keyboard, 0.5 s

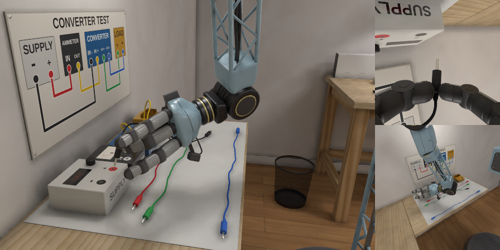R -135 265 587, -88 29 -37, 31 -22 -92, 5, tips 0 -16 159, 30 94 177, 0 12 161, -30 108 171. Camera 408, 0 35 94, 100 0 0

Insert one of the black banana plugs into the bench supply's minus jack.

> a31 f11 w4 i16 q16 l9 x5
